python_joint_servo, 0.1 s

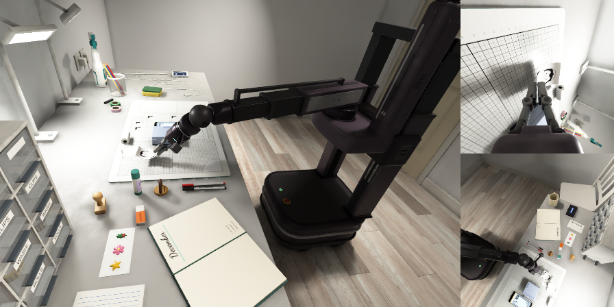R joints -19 135 135 -23 -50 -57, 896 233 46, 71 -6 -70, 70 -7 71, 1. Torso joints 423. Camera 841 930 527, -23 -79 -57, -97 20 11
arm.servo_j([-0.334, 0.135, 0.135, -0.396, -0.864, -0.996])
arm.gripper.move(0.001)
torso.move(0.423)

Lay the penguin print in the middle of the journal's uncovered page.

arm.servo_j([-0.342, 0.132, 0.132, -0.409, -0.857, -0.993])
arm.gripper.move(0.000)
torso.move(0.421)
